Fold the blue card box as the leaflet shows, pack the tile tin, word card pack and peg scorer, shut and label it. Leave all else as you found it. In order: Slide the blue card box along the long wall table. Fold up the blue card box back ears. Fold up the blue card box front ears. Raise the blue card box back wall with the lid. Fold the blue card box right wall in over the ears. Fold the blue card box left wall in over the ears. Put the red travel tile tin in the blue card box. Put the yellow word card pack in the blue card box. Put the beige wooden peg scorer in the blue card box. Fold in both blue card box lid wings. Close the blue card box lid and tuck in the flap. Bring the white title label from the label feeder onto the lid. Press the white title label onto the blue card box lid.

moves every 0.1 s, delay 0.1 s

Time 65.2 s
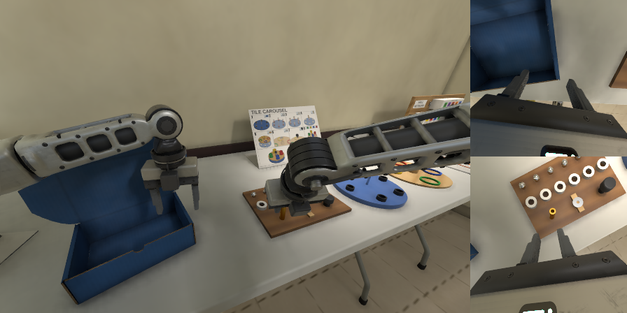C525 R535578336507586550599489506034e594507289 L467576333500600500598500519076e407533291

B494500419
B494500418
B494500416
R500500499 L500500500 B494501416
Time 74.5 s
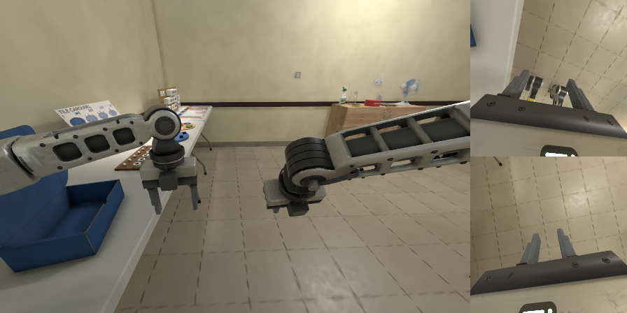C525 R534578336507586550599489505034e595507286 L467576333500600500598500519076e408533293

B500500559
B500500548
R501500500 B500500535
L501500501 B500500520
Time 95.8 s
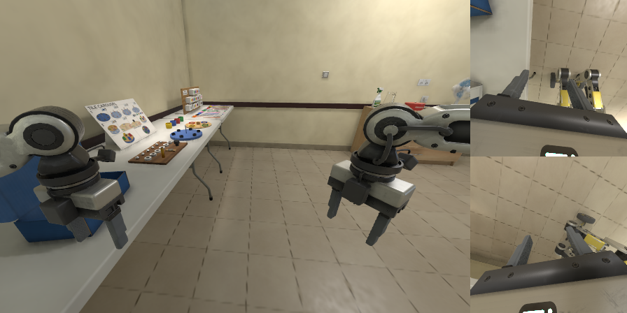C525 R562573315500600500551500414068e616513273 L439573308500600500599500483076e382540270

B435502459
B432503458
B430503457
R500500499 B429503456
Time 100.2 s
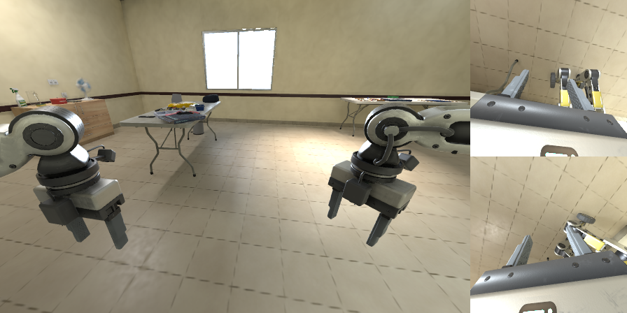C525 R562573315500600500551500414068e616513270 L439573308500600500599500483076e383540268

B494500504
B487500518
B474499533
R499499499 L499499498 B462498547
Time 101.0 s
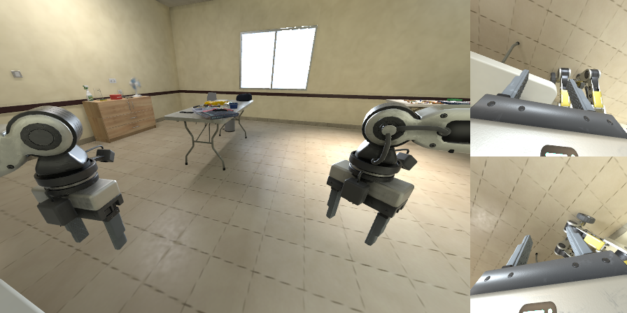C525 R562573315500600500551500414068e618513269 L438573308500600500599500483076e384540274

L500500500 B450497564
B456497555
B465498544
B477499530
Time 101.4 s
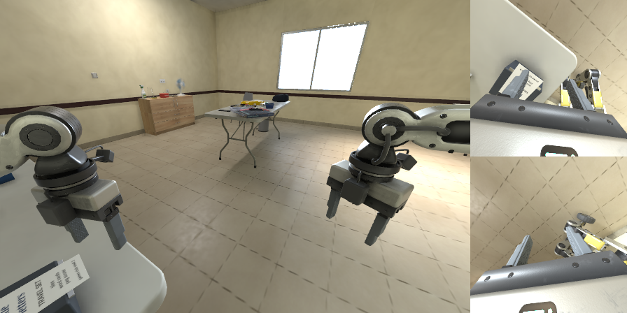C525 R562573316500600500551500414068e617513269 L438573308500600500599500483076e384540272

R501501501 B489500515
R502501501 L501501502
hold
R500500500
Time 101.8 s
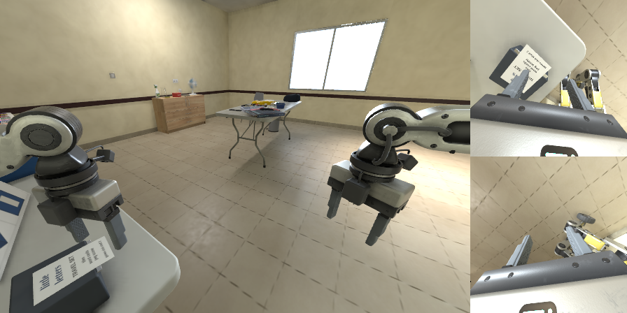C525 R562573315500600500550500414068e616513268 L438573308500600500599500483076e383540267

hold
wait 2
B501500502
B505500510
B511500523
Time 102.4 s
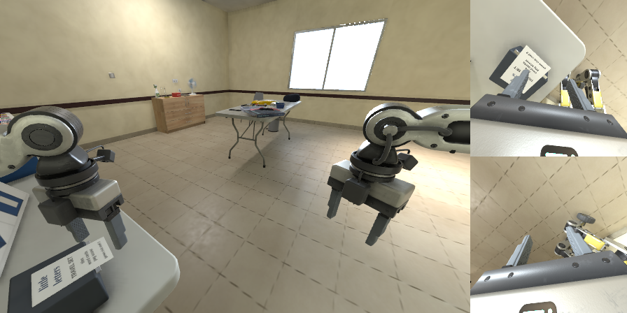C525 R562573315500600500551500414068e617513268 L438573308500600500599500483076e383540268

B518501537
R499500501 L499500500 B524501549
B528501560
B532502567
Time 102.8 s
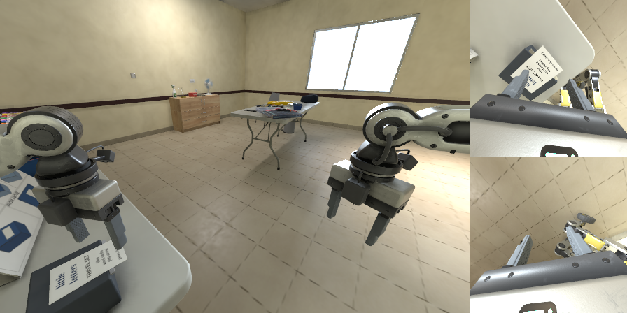C525 R562573315500600500551500414068e616513268 L438573308500600500599500483076e383540268

B534502571
L499501500 B535502572
R500500500 B534502571
B531502566
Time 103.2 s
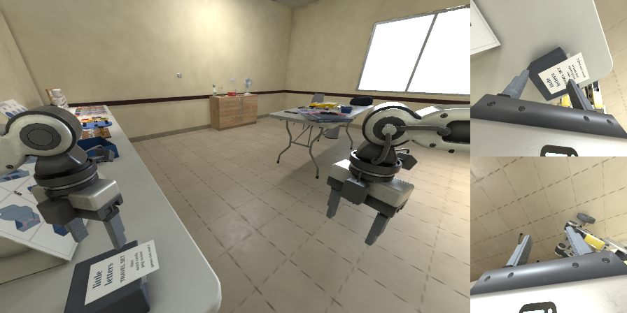C525 R562573316500600500551500414068e616513268 L438573308500600500599500483076e383540267

B527502558
B523502548
L501500500 B517501536
B510500522
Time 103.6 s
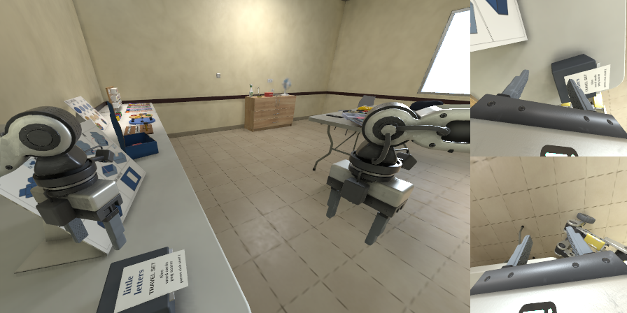C525 R562573316500600500551500414068e616513269 L438573308500600500599500483076e383540267

R501500499
R501500499 L501499500
R501500499
hold
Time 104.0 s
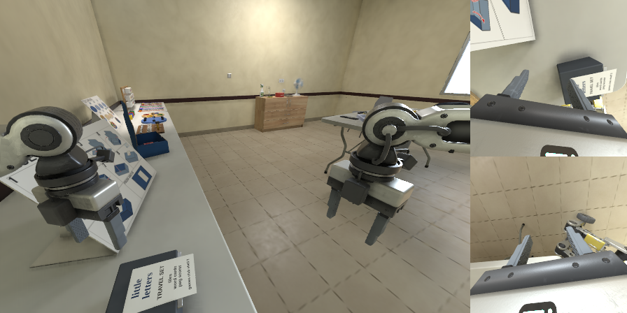C525 R562573315500600500551500414068e617513268 L438573308500600500599500483076e383540268

hold
L498500498
L488501489501498500500
L476503479502497500500
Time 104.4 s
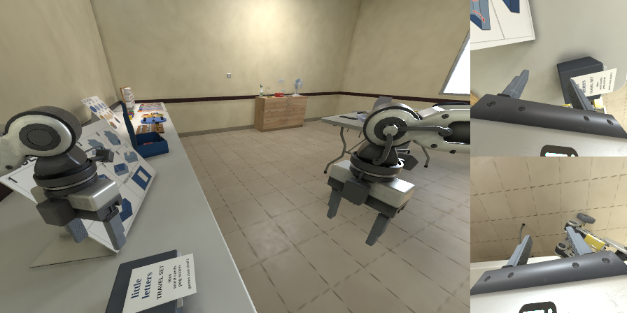C525 R562573315500600500551500414068e617513268 L437573307500600500599500483076e383540267

L465503474502496499500
L459504474503495499500
L454504480503495500500
L451503488503495500500
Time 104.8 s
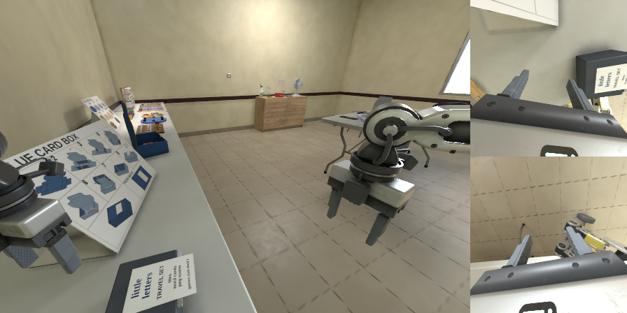C525 R562573315500600500551500414068e617513268 L422575296501600505600500490076e374540247

L450503497503495500500
L449503503503495500500
L448503506502495500500
L448503507503495500500
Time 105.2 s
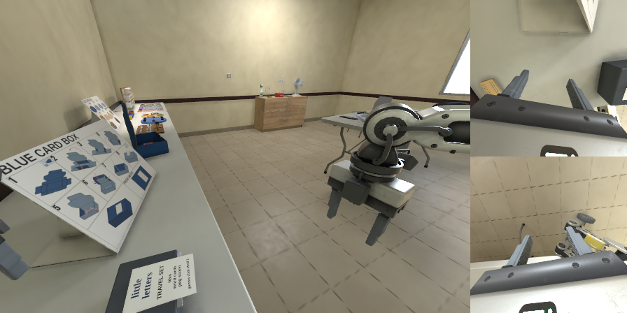C525 R562573315500600500551500414068e617513268 L399576296501600509600500498076e373537227

L449503507503494501500
L449503508503494501500e500502493
L449503509503495500500
L449503511504495501500
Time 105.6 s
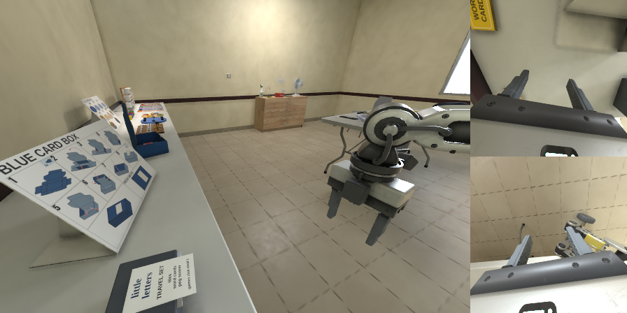C525 R562573315500600500551500414068e617513268 L376577299500599513600499506076e373536221

L451504514503495501500
L453505519503495501500
L455507525503495501500
L457507529504495501500
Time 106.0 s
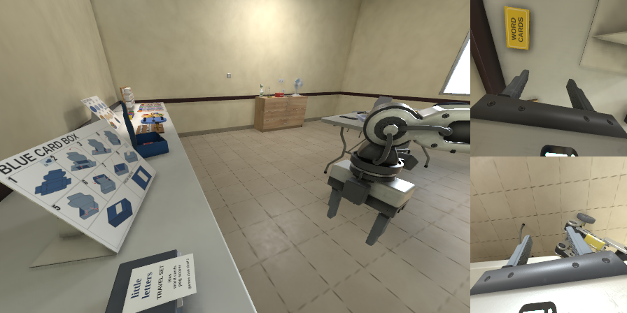C525 R562573315500600500551500414068e617513268 L354579305498598518599500514076e373537225

L460508531504495501500
L462508531503495501500
L467507529503495501500
L473505524502496501500
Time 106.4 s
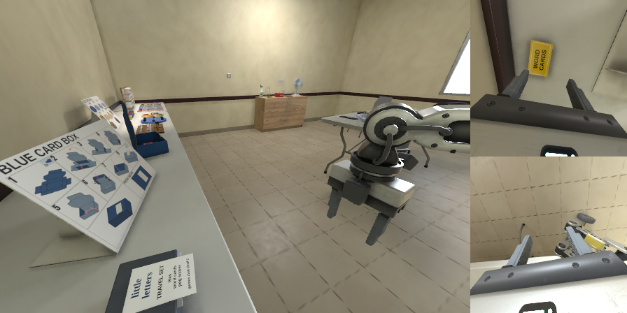C525 R562573315500600500551500414068e617513268 L337583318496597522598499521076e373540241

L485503514
L497501506501499501500
hold
hold
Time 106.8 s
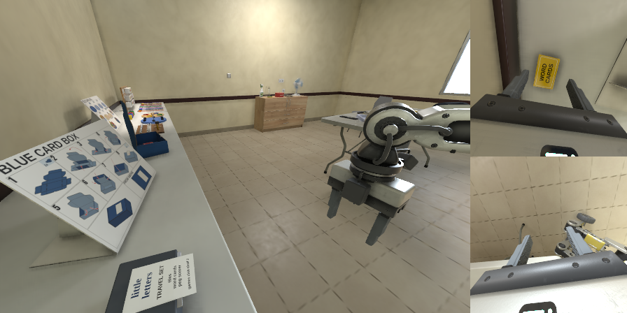C525 R562573315500600500551500414068e617513268 L331584322495597523597500524076e376541252

hold
hold
L500511500
L500523500
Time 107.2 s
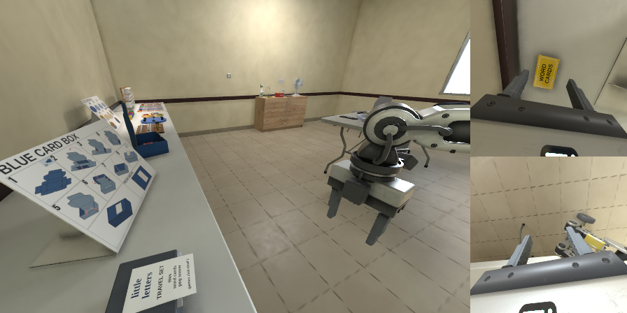C525 R562573315500600500551500414068e616513268 L331586323494597524597500524076e375542251

L500530500
L500531500
L500528500e500504499
L500523500e500502501
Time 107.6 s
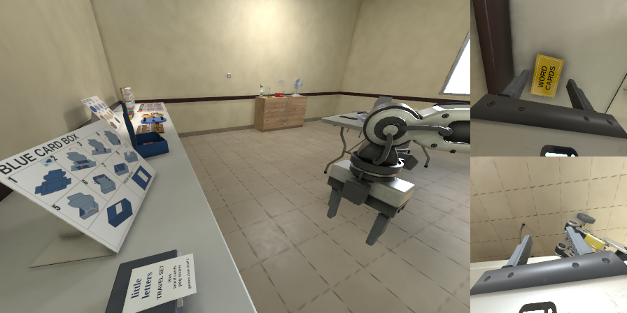C525 R562573315500600500551500414068e617513268 L331597322494597524597500524076e375544250

L500514500
L500507500
L500502500
hold
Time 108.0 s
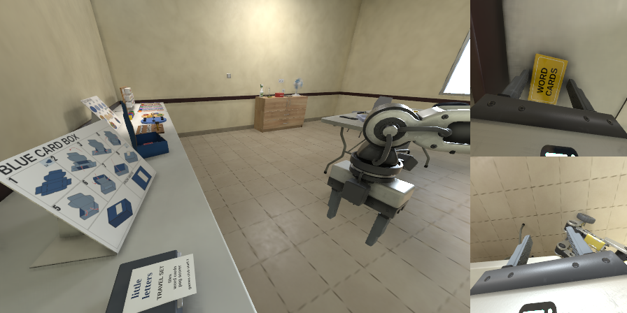C525 R562573315500600500551500414068e617513268 L331603322494597524597500524076e376545251

L500500500
L500500500500500500480
hold
hold
hold
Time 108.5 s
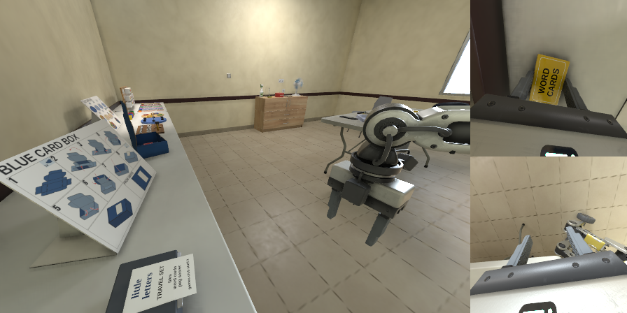C525 R562573315500600500551500414068e617513268 L331603323494597524597500524057e376546251

L500498500
L500489500
L500478500
L500464499
L500458498
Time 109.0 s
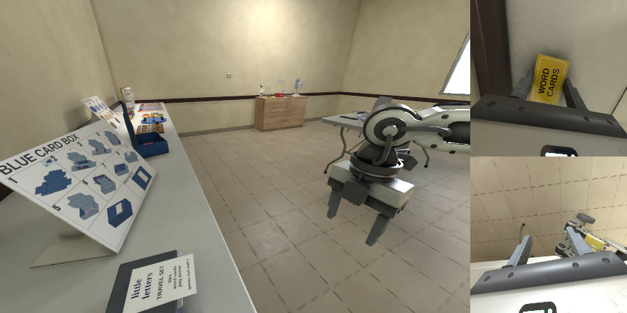C525 R562573315500600500551500414068e617513268 L331598323494597524597500524058e375544250

L500471498
hold
hold
hold
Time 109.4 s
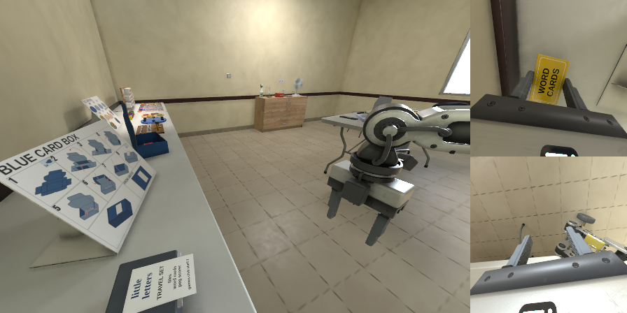C525 R562573315500600500551500414068e617513268 L331586322494597524597500524058e375542250

L514495491500505500500
L528490480500510500500
L535486472500512500500
L540486470500514500500
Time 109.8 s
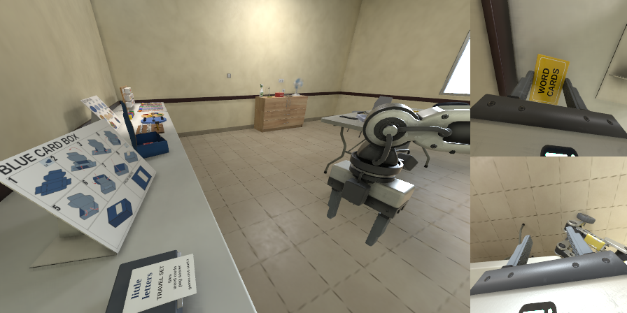C525 R562573315500600500551500414068e617513268 L337584318496597524599500517058e373541242

L543486470500515500500
L544487472500514499500e501494463
L546489476499514499500e503497470
L549492479499515499500e503499475
